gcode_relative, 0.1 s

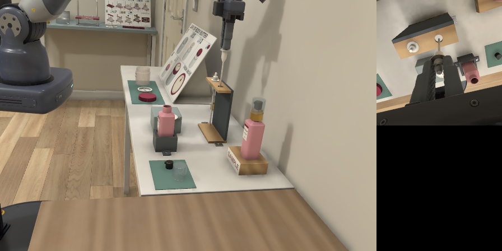R 669 -76 298, 0 0 -100, 18 -98 0, 14. Base. Camera 533 -1089 464, 5 92 -39, 100 -1 9

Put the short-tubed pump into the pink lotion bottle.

G91 G1 X-12.7 Y-6.6 Z7.6 A0.0 B0.0 C0.0 S0.0
